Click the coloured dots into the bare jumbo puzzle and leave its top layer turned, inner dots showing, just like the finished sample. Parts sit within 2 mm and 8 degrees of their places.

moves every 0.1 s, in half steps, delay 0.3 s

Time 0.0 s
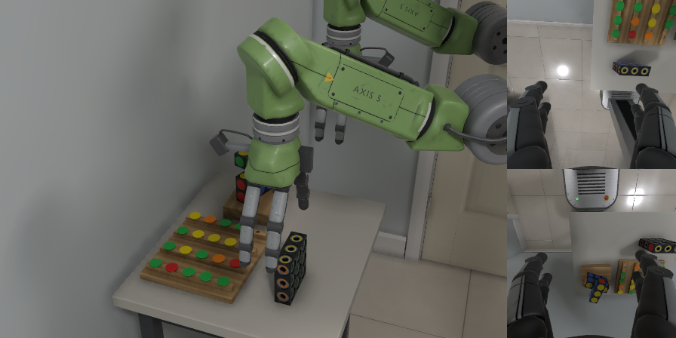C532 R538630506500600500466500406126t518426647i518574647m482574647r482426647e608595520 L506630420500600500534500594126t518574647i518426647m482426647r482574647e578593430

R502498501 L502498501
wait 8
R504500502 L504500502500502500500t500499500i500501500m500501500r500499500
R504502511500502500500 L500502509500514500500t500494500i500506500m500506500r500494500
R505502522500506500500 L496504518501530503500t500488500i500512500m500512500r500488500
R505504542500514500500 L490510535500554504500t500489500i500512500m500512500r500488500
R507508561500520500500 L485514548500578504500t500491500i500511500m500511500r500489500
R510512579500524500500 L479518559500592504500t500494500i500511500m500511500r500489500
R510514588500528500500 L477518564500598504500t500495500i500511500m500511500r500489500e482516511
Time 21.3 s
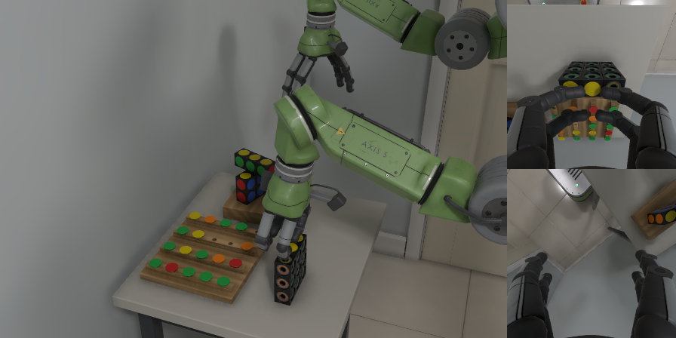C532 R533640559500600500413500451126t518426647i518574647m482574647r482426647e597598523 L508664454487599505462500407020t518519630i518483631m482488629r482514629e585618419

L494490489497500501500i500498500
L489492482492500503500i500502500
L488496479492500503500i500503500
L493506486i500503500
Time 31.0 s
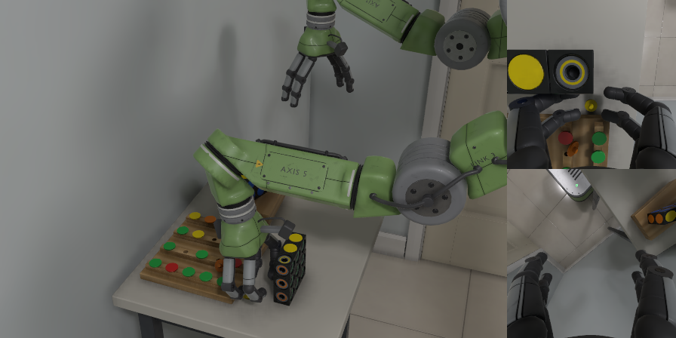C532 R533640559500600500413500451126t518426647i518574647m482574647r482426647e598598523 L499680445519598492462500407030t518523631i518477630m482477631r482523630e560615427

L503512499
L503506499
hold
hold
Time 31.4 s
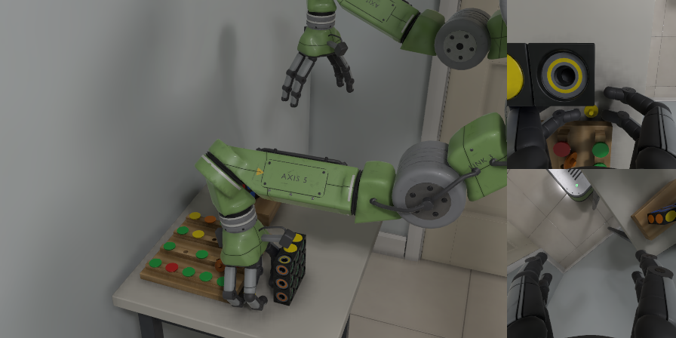C532 R533640559500600500413500451126t518426647i518574647m482574647r482426647e598598523 L499685445519598492462500407030t518523631i518477630m482477631r482523630e560617427

Lt500493500i500505500m500505500r500495500
L501502498i500510500m500510500
Li500505500m500505500
Lt500497500i500505500m500504501r500496501
Li500503500m500503501r500496501
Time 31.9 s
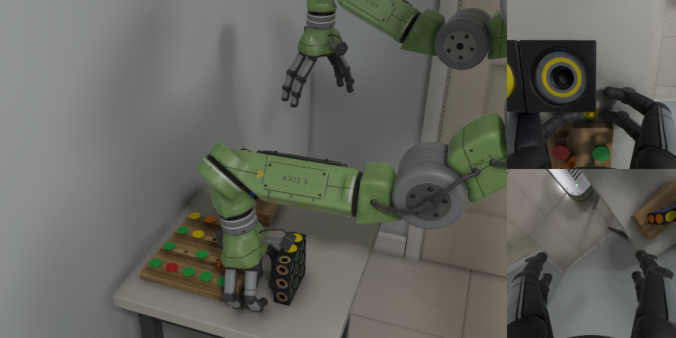C532 R533640559500600500413500451126t518426647i518574647m482574647r482426647e598598523 L499686445519598492462500407028t518522631i518478630m482478630r482522630e560617427

Lt500498500r500496501
Lt500501500i500501500m500501500r500499500
Lt500500498i500503498m500504497r500496497
Lt500498497i500505497m500506496r500494496
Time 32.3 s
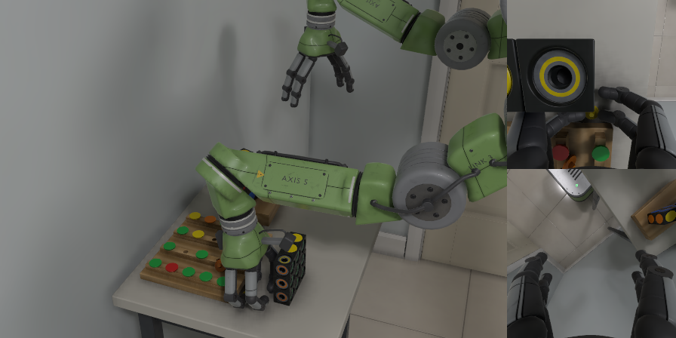C532 R533640559500600500413500451126t518426647i518574647m482574647r482426647e598598523 L499686445519598492462500407014t518516631i518485631m482484631r482517631e560617427

Lt500498498m500507497
hold
L502500501
L502494501
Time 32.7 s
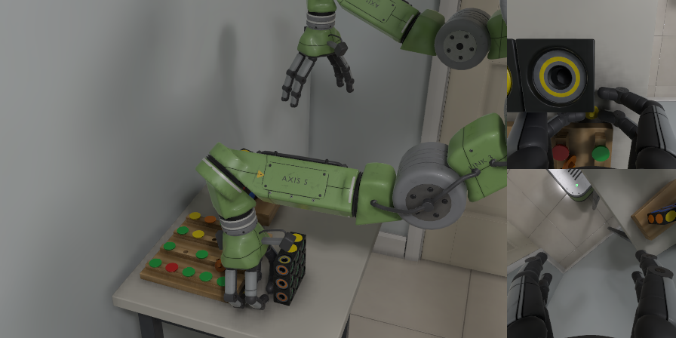C532 R533640559500600500413500451126t518426647i518574647m482574647r482426647e598598523 L499686445519598492462500407009t518514629i518489628m482484630r482517630e560617427

L503488499
L501476498
L501466498
L502468501
L502478501
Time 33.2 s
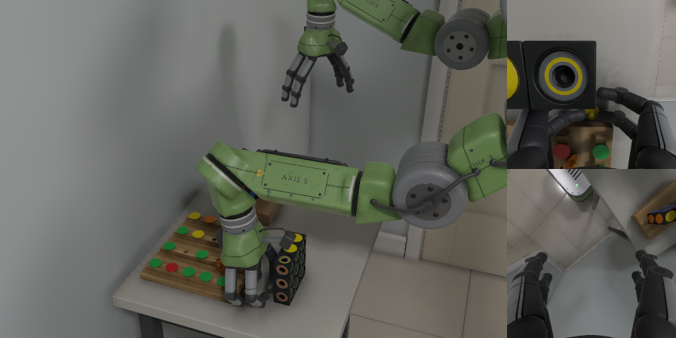C532 R533640559500600500413500451126t518426647i518574647m482574647r482426647e598598523 L499685445519598492462500407007t518514628i518491628m482484631r482517630e560617427

L503488499
hold
hold
hold
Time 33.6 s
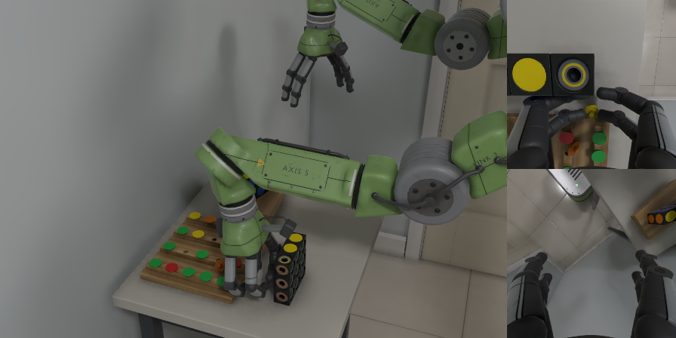C532 R533640559500600500413500451126t518426647i518574647m482574647r482426647e598598523 L499679445519598492462500407007t518514628i518491628m482484631r482517630e561615427

L500486500
L500470500
L503444499
L504424500
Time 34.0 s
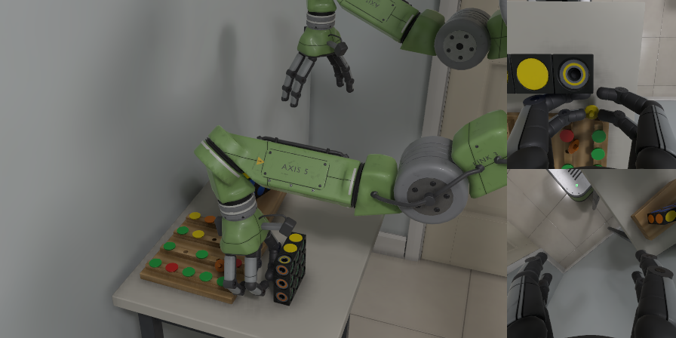C532 R533640559500600500413500451126t518426647i518574647m482574647r482426647e598598523 L499678445519598492462500407007t518514628i518491628m482484631r482517630e561615427

L507414508
L516418518
L533440537
L549464556
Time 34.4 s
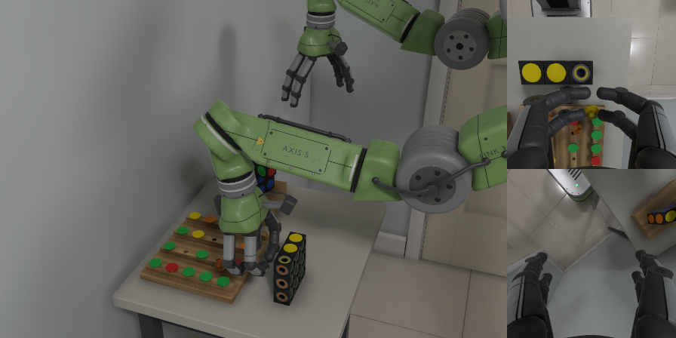C532 R533640559500600500413500451126t518426647i518574647m482574647r482426647e598598523 L499666445519598492462500407007t518514628i518491628m482484631r482517630e561610427

L561484568
L567496575
L568504577
Re499502502 L566512577e519484511
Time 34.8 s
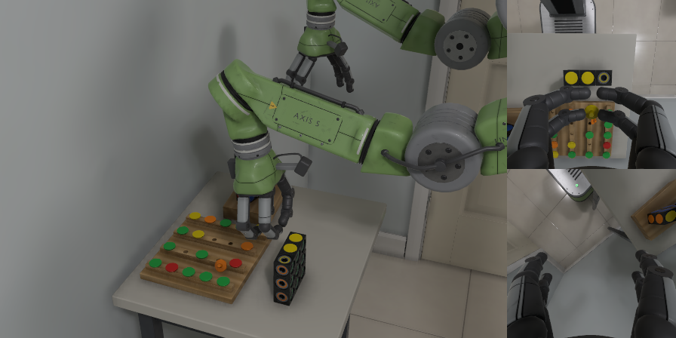C532 R533640559500600500413500451126t518426647i518574647m482574647r482426647e598598523 L506655455519598492462500407007t518514628i518491628m482484631r482517630e564602428

L562532571
L557554562
L539570544
L521576525
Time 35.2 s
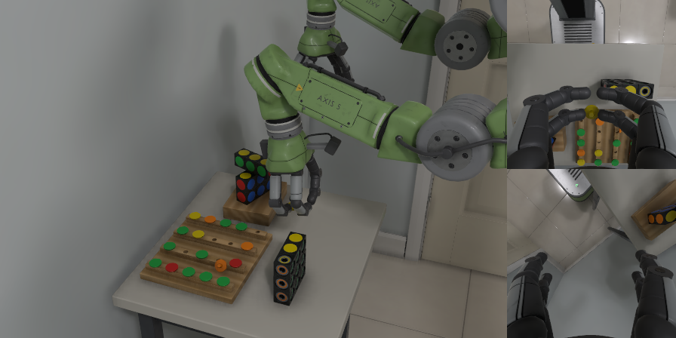C532 R533640559500600500413500451126t518426647i518574647m482574647r482426647e598598523 L520656471519598492462499407006t518514628i518491628m482484631r482517630e569600430

L509578509
L504574502
L501562498
L501548498
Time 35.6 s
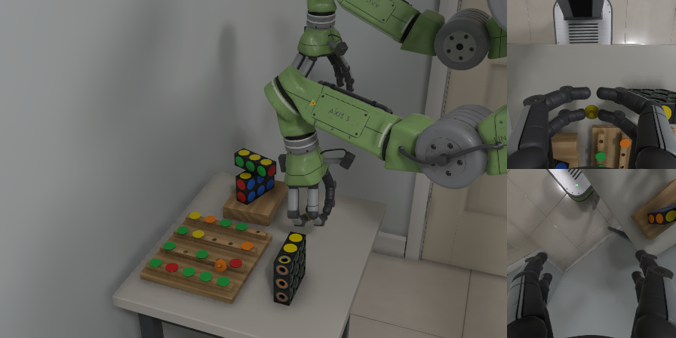C532 R533640559500600500413500451126t518426647i518574647m482574647r482426647e597599523 L526671480520598492462500407006t518514628i518491628m482484631r482517630e570605432

L501532498
L503520499
L503508499
L501502498499500502500
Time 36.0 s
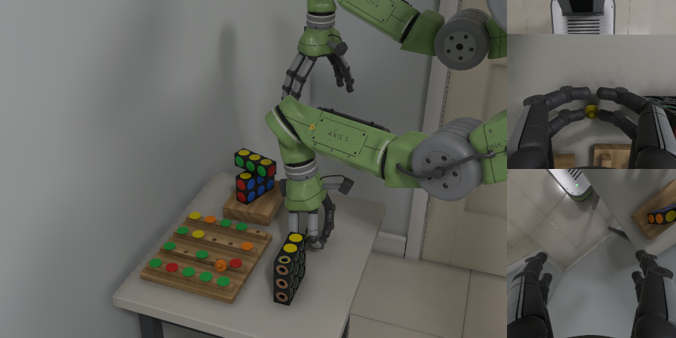C532 R533640559500600500413500451126t518426647i518574647m482574647r482426647e598599523 L527683480520598492462500407006t518514628i518491628m482484631r482517630e570610432

L501500498
hold
hold
Lt500502501i500497501m500503498r500496499
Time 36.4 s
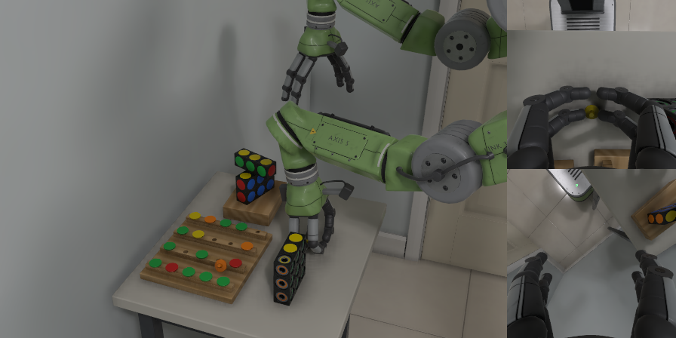C532 R533640559500600500413500451126t518426647i518574647m482574647r482426647e598599523 L526685480519598492462500407006t518514628i518491628m482484631r482517630e570611432

L501500498t500506502i500491502m500497499r500502500
Lt500509502i500487503m500493500r500505500
Li500489502m500492500r500506500
Li500493501
Lm500498500
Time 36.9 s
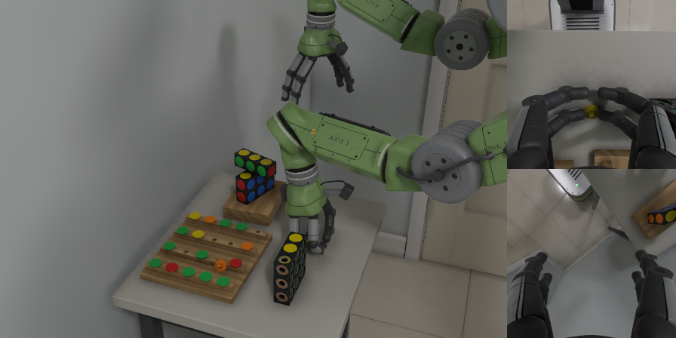C532 R533640559500600500413500451126t518426647i518574647m482574647r482426647e598599523 L527685480519598492462499407011t518516629i518488628m482484630r482517630e570611432

hold
L501498498
L501488498
L501478498
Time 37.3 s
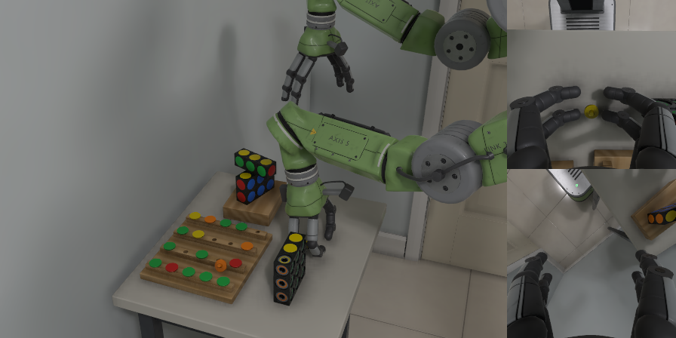C532 R533640559500600500413500451126t518426647i518574647m482574647r482426647e598599523 L527685480519598492462499407029t518523631i518477630m482477630r482523630e570611432

L503468499
L503464499
L503474499
L500486500
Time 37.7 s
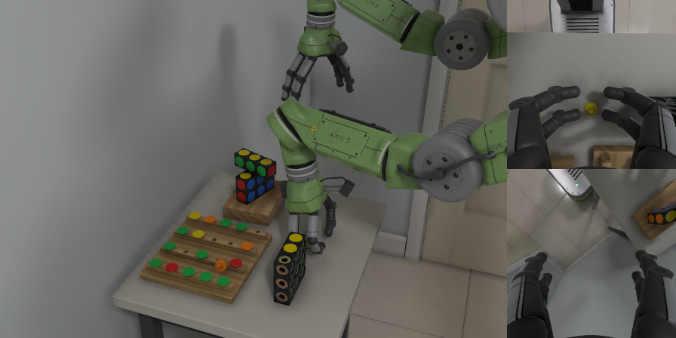C532 R533640559500600500413500451126t518426647i518574647m482574647r482426647e598599523 L526683479519598492462499407030t518523631i518477630m482477630r482523630e570610432

hold
hold
hold
hold
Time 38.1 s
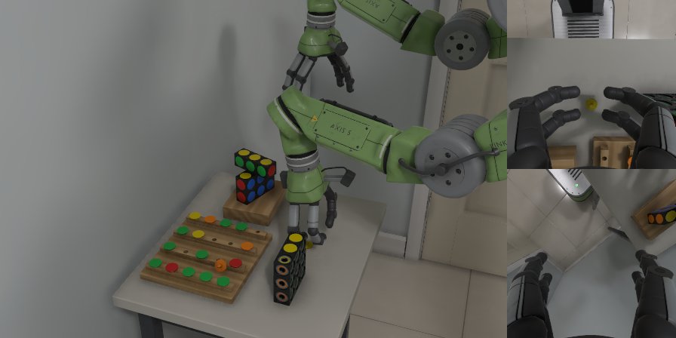C532 R533640559500600500413500451126t518426647i518574647m482574647r482426647e598599523 L527678480519598492462500407030t518523631i518477630m482477630r482523630e571608432

hold
L501486498502502501500
L502474496504508502500
L500466496507528503500
L497466492510550507500
L493478490513570510500
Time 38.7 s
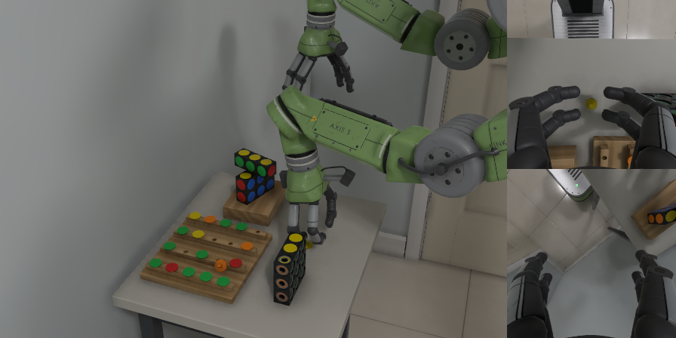C532 R533640559500600500413500451126t518426647i518574647m482574647r482426647e598599523 L526677480519598492462500408030t518523631i518477630m482477630r482523630e571608432

L492494490514580513500
L493506490511574514500
L494514493508560512500
L495526496504536506500
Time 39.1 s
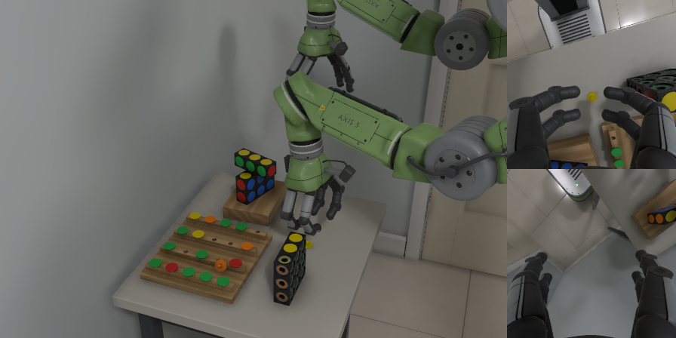C532 R533640559500600500413500451126t518426647i518574647m482574647r482426647e598599523 L525671478512599494434503425030t518523631i518477630m482477630r482523630e574608429

L499538497501516503500
L500536500
L502526501
L501514498
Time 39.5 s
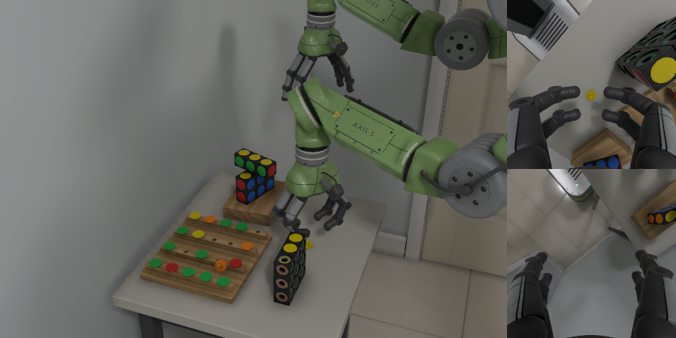C532 R533640559500600500413500451126t518426647i518574647m482574647r482426647e597599523 L524674477502600497409500459030t518523631i518477630m482477630r482523630e578613425

hold
L503500499
hold
hold
